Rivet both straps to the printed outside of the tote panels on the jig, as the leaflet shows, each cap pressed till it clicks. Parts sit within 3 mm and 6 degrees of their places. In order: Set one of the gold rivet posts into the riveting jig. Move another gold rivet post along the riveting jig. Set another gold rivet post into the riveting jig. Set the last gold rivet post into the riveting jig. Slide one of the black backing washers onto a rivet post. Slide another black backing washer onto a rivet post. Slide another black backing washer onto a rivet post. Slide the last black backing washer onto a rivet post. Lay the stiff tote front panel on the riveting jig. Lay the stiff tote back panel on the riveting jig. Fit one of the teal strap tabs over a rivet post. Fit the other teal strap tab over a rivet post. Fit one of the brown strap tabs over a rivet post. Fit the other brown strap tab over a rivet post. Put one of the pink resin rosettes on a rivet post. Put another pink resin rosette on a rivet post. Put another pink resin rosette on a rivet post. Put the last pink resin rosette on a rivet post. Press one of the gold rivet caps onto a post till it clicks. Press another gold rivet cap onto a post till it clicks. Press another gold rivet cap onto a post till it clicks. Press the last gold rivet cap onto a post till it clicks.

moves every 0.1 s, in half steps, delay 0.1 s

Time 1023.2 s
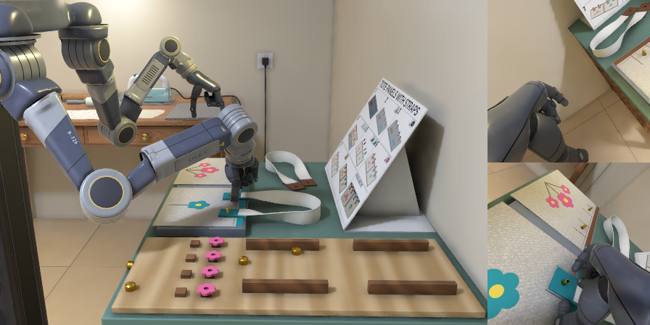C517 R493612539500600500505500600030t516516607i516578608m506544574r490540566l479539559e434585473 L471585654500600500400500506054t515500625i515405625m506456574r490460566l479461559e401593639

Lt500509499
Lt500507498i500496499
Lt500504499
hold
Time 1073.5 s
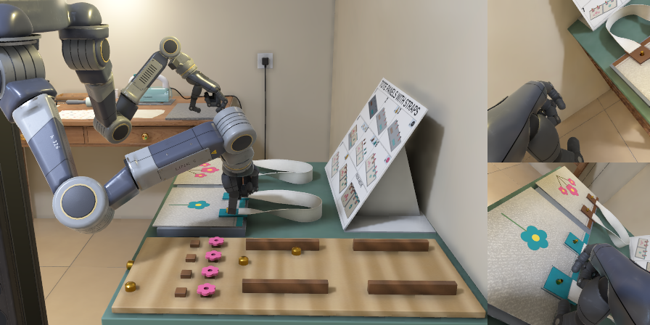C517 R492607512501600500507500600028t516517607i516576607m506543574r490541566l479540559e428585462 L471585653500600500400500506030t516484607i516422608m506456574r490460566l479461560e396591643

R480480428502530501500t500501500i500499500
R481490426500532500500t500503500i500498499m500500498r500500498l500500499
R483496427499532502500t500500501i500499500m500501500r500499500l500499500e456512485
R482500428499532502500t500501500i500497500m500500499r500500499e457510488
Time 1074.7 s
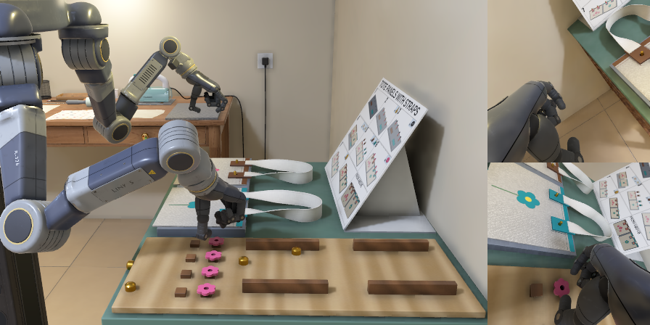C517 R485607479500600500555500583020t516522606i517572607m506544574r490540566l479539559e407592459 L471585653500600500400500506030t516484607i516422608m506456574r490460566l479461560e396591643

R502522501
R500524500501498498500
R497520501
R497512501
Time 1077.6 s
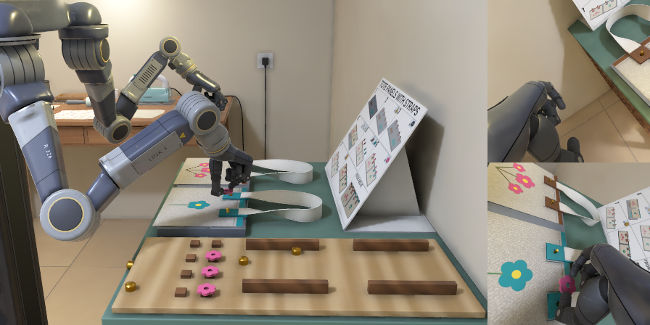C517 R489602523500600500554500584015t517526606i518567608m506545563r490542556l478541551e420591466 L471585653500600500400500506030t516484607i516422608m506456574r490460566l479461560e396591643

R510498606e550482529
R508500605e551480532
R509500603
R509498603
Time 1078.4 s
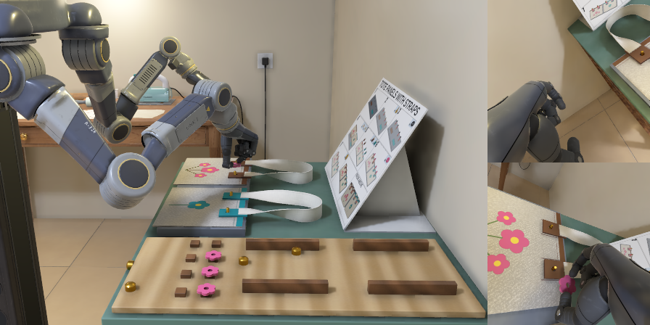C517 R494602571500600500554500584015t517526606i518567608m506545563r490542556l478541551e442582486 L471585653500600500400500506030t516484607i516422608m506456574r490460566l479461560e396591643

R511498604e536460572
R509500603e528458574
R510504597e518462576
R507512571
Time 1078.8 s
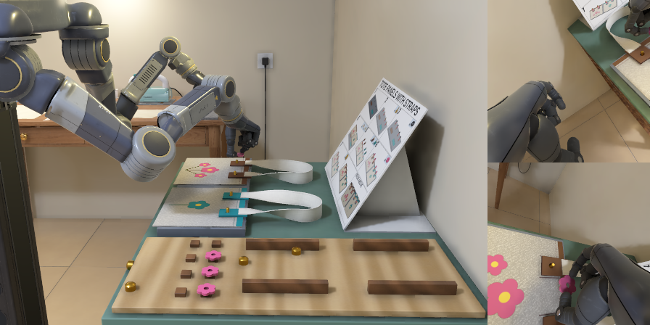C517 R496602595500600500554500584015t517526606i518567608m506545563r490542556l478541551e449573503 L471585653500600500400500506030t516484607i516422608m506456574r490460566l479461560e396591643

R505518540
R502514514
R500504500
hold
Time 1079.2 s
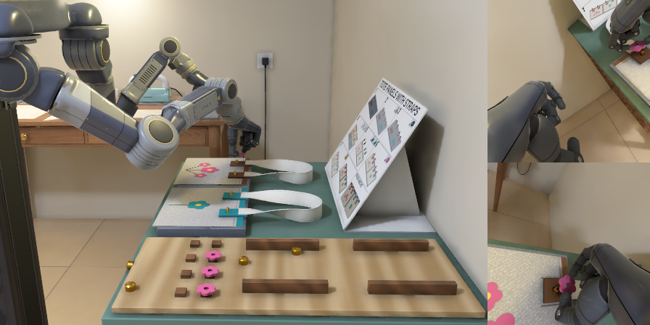C517 R497606603500600500554500584015t517526606i518567608m506545563r490542556l478541551e450570512 L471585653500600500400500506030t516484607i516422608m506456574r490460566l479461560e396591643

R499498497
R496500498
R487504498500496500500
R480508495500492500500
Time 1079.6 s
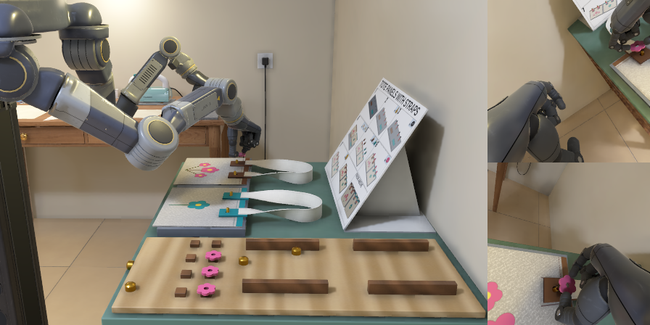C517 R497606603500600500554499584015t517526606i518567608m506545563r490542556l478541551e450570512 L471585653500600500400501506030t516484607i516422608m506456574r490460566l479461560e396591643

R485512495
R495512497
R498510499
R498510499
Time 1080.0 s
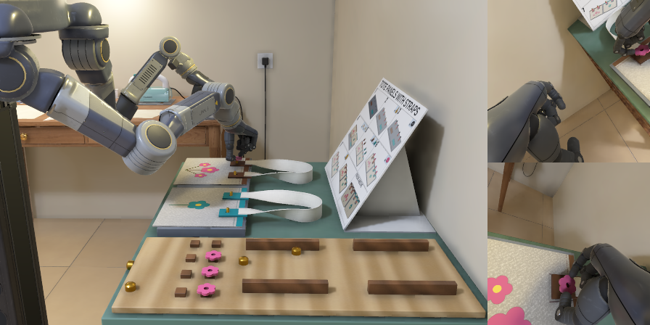C517 R495608603500600500551500586015t517526606i518567608m506545563r490542556l478541551e449572510 L471585653501600500400501506030t516484607i516422608m506456574r490460566l479461560e396591643

R498510499
R498510499t500502499i500496498r500501500
Rt500501500i500499500
Rt500499500i500501500r500499500
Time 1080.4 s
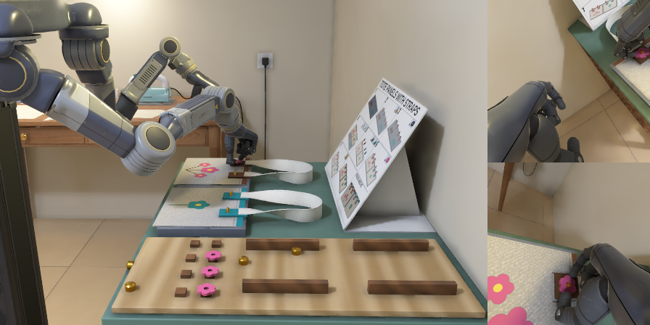C517 R495611603500600500551500586015t517526606i517567608m506545563r490542556l478541551e448573511 L471585653500600500400500506030t516484607i516422608m506456574r490460566l479461560e396591643

Rt500497500i500503500r500499500
Rt500496500i500504500
Rt499497500i499504500m500499504r500499502l500499502
Rm500499507r500499506l501498505
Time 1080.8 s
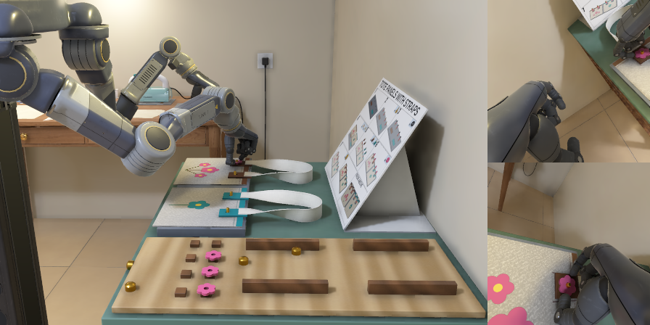C517 R495611603500600500551500586020t517523607i517570608m506545563r490541556l478541551e448573511 L471585653500600500400500506030t516484607i516422608m506456574r490460566l479461560e396591643

Rm500499507l500499504
Rm500500506
Rm500500504r500500502l500500502
Rr500500502
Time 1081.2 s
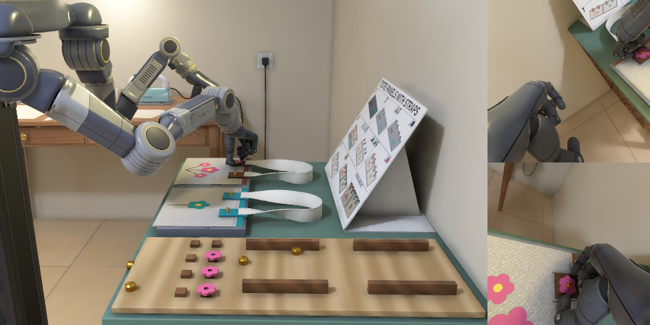C517 R495611603500600500551500586021t516522607i517572608m506543572r490540562l478540556e448573511 L471585653500600500400500506030t516484607i516422608m506456574r490460566l479461560e396591643

Rr500500502
Rm500500501r500500502l501500502
R497494496r500500502
R496476489
R497458474r500500501l500500501
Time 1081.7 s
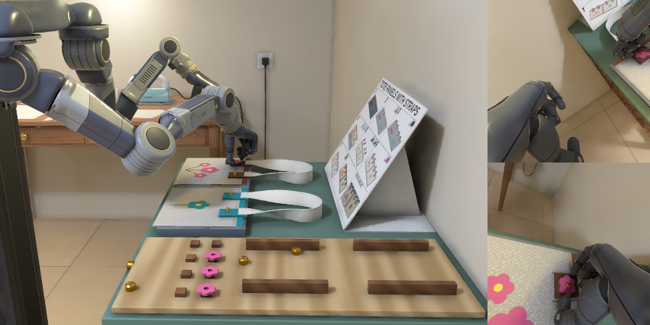C517 R494610602500600500551500586021t516522607i517572608m506543574r490540565l479539559e448573510 L471585653500600500400500506030t516484607i516422608m506456574r490460566l479461560e396591643

R494462441
R490476408
R489488392e481530421 L497498496
R490494390e476528423
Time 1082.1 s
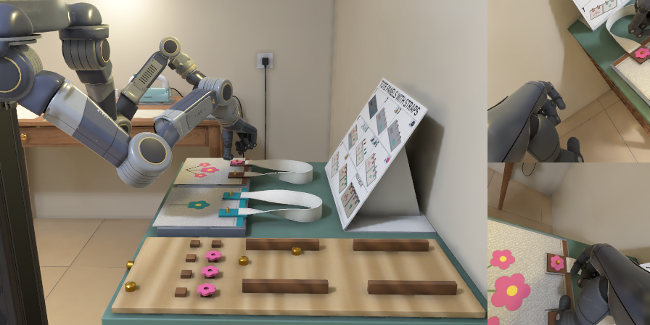C517 R493603587501600501551499586021t516522607i517572608m506543574r490540566l478539559e447576501 L471585653500600500400501506030t516484607i516422608m506456574r490460566l479461560e396591643

R489498392499502502500e469530428
R489502392
R489502392
R489500392
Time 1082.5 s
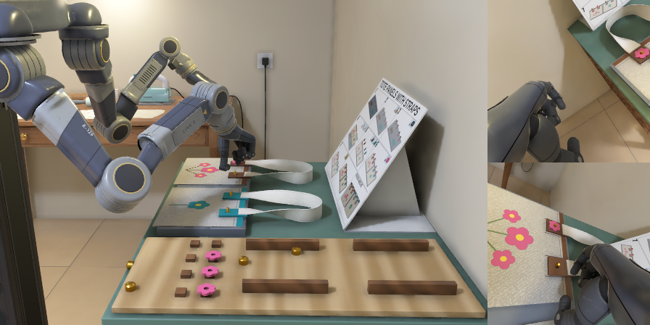C517 R492603563501600501552499585021t516522607i517572608m506543574r490540566l478539559e440583484 L471585653501600500400501506030t516484607i516422608m506456574r490460566l479461560e396591643

R490500390
R490500390
R489500392497502501500e453514456
R489500392
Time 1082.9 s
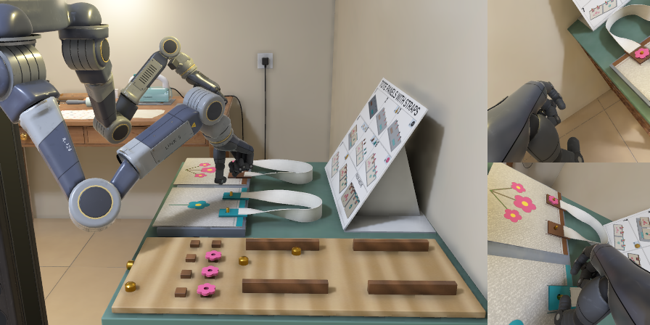C517 R490603539501600501552499585021t516522607i517572608m506543574r490540566l478539559e429589473 L471585653501600500400501506030t516484607i516422608m506456574r490460566l479461560e396591643

R490500390
R490500390500500500500
R489500392
R489500392
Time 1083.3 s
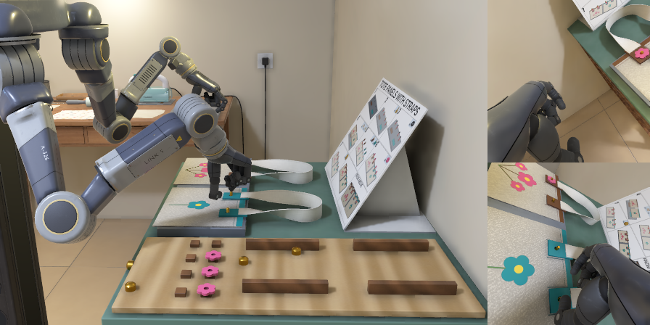C517 R488603515501600500553499585021t516522607i517572608m506543574r490540566l478539559e418592466 L471585653500600500400500506030t516484607i516422608m506456574r490460566l479461560e396591643

R491500393499502502500
R491500393e478492469
R489500392
R489500392
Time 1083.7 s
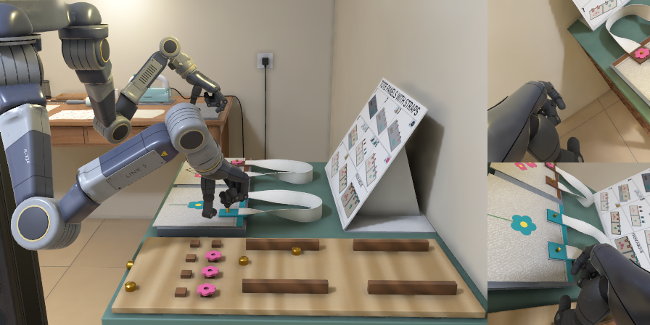C517 R486603491501600500554499584021t516522607i517572608m506543574r490540566l478539559e411592460 L471585653500600500400501506030t516484607i516422608m506456574r490460566l479461560e396591643

R490502394
R492506400500502500500
R494516428
R495522457
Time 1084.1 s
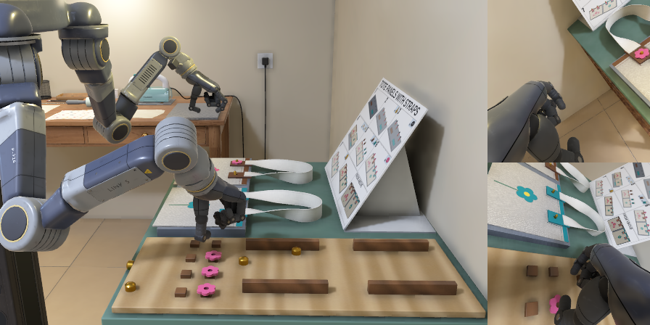C517 R485604468501600501555499584021t516522607i517572608m506543574r490540566l478539559e408590455 L471585653501600500400501506030t516484607i516422608m506456574r490460566l479461560e396591643

R496516480
hold
hold
hold
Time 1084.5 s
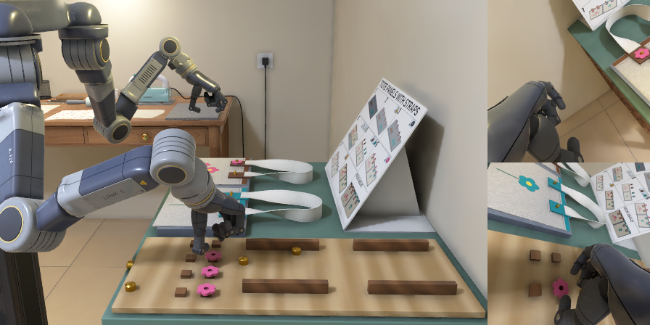C517 R484607464501600500555499584021t516522607i517572608m506543574r490540566l478539559e406590454 L471585653501600500400500506030t516484607i516422608m506456574r490460566l479461560e396591643

hold
R497510501
R497522501500498500500
R498524499
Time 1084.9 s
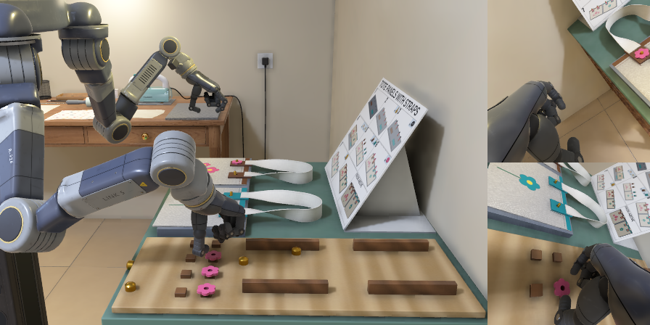C517 R484609465500600500554500584021t516522607i517572608m506543574r490540566l478539559e406590455 L471585653501600500400501506030t516484607i516422608m506456574r490460566l479461560e396591643

R498520499
R498512499
hold
hold
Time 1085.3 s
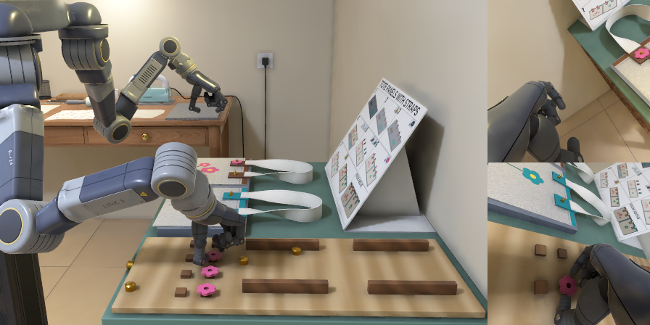C517 R484612465500600500554500584021t516522607i517572608m506543574r490540566l478539559e405591456 L471585653501600500400500506030t516484607i516422608m506456574r490460566l479461560e396591643

R499500502t501504500i501495500
Rt501505500
Ri501495500
R498498499t500501500i500495500
Rt500499499i500498499
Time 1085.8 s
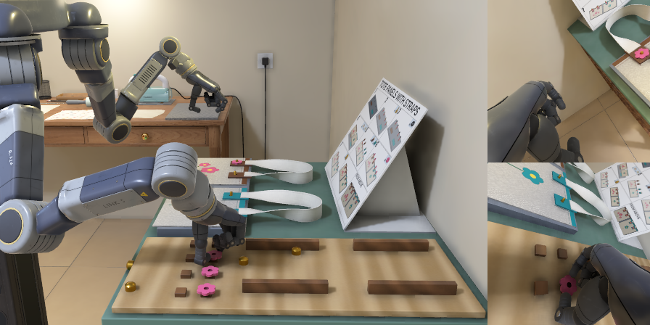C517 R484613465500600500554500584015t517525607i517568608m506543574r490540566l478539559e405591456 L471585653501600500400501506030t516484607i516422608m506456574r490460566l479461560e396591643

Rt500502499i501497498m500500497r500500497l501500498
hold
Rt500505499i500496499m500500497r500500497l501500497
Ri500495499m500500497r500500497
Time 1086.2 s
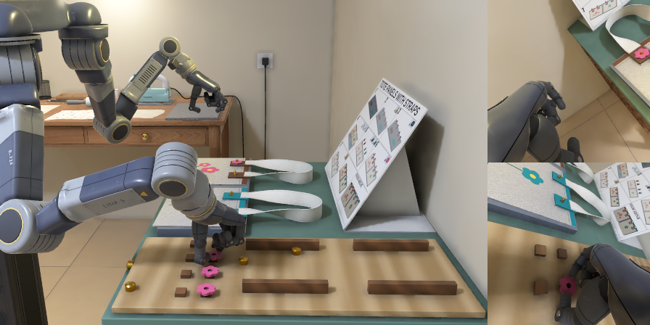C517 R484612465500600500554500584015t517525606i518567607m506543572r490540564l479539557e405591456 L471585653501600500400501506030t516484607i516422608m506456574r490460566l479461560e396591643

Rt500503499i500496499m500500497l500500498
Rt500502499m500500497r500500497l500500498
R497496501i500497499r500501498l500501498
R499476506l500501499
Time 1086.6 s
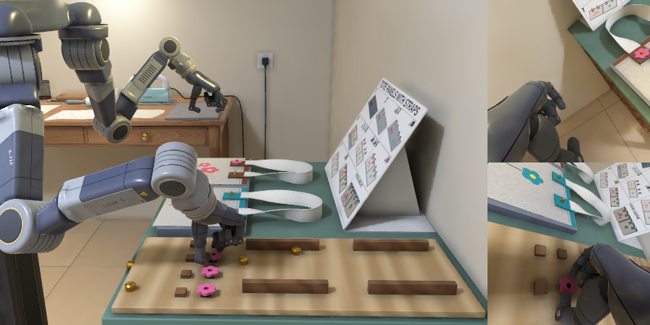C517 R484612465500600500554500584015t517526607i517567608m506543568r490540561l479539555e405591456 L471585653501600500400501506030t516484607i516422608m506456574r490460566l479461560e396591643

R501454516r500501500e513486484
R504452551l500500501e515490492
R506462586
R509478603
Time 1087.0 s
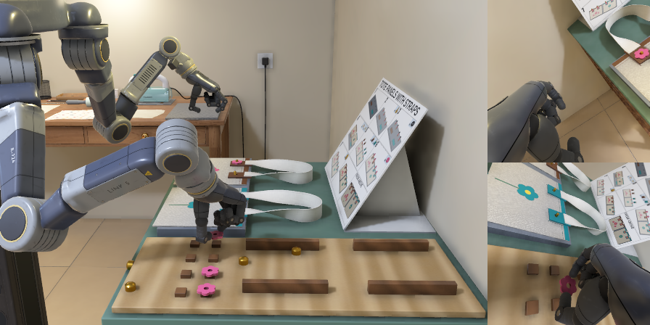C517 R485604473500600500554500584014t517526607i517567608m506543567r490541560l478540554e407590454 L471585653501600500400501506030t516484607i516422608m506456574r490460566l479461560e396591643

R511490608
R511496608
R509500607
R510500606
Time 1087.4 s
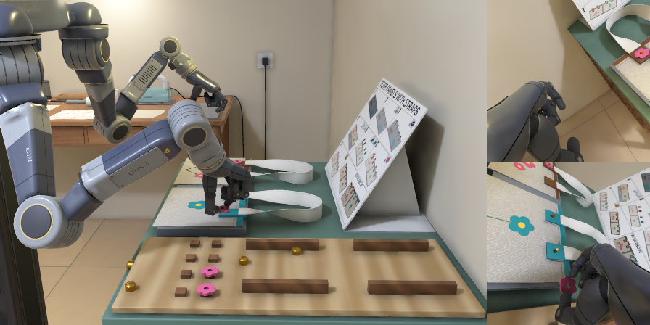C517 R488602497500600500554500584014t517526607i517567608m506543567r490541560l478540555e412591460 L471585653500600500400500506030t516484607i516422608m506456574r490460566l479461560e396591643

R509498607e535496520
R509498607e539492520
R510500606i501496499
R510500606
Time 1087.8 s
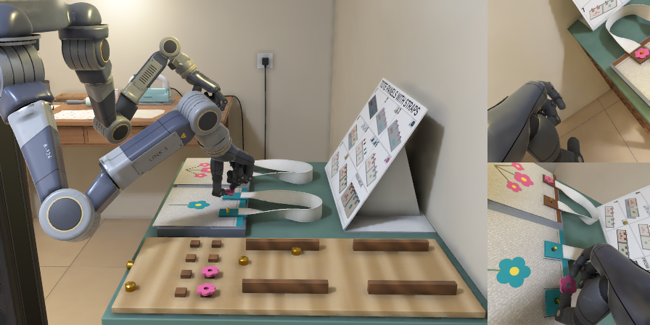C517 R490602521500600500554500584014t517526607i517567608m506543567r490541560l478540555e420591465 L471585653500600500400500506030t516484607i516422608m506456574r490460566l479461560e396591643

R510498606t500503499i501495498m500501499r500500499l501500499
R510498606m500501498r500501498
R510500606t500504498i501494497m500501498l500501498
R510500606m500500498r500501498
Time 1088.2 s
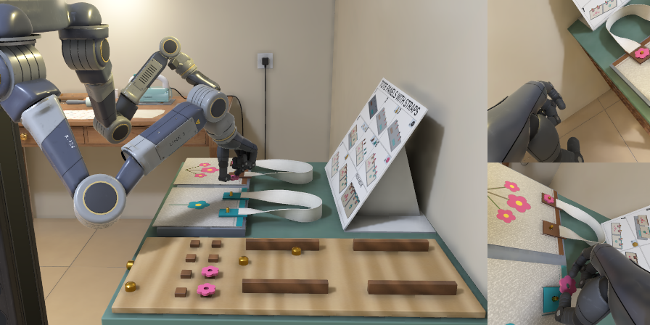C517 R493602546500600500554500584015t517526607i517567608m506544566r490542559l479540554e431588473 L471585653500600500400500506030t516484607i516422608m506456574r490460566l479461560e396591643

R510500606m500500498r499501498l500501498e551470550
R511500604
R510504597
R506512572
